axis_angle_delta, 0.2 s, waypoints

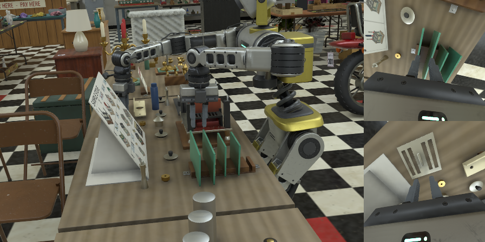R 576 -137 85, 4 -2 -100, -32 -95 0, 26. L 333 296 150, 5 0 -100, -100 0 -5, 24. Base. Camera 506 1596 596, -9 -94 -32, -99 11 -6

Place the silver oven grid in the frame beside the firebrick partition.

right position: 3.2 -0.9 -1.2; rotation: -0.07 -0.37 0.93 5.8
left position: 0.0 0.0 0.0; rotation: 0.42 0.22 -0.88 0.2
